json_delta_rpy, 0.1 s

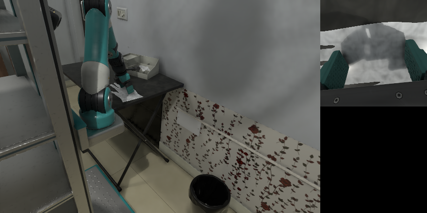R 525 135 759, 29 -4 -96, -12 -99 0, 88. Camera -41 -744 1251, 60 62 -51, 74 -67 5

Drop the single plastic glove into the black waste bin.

{}
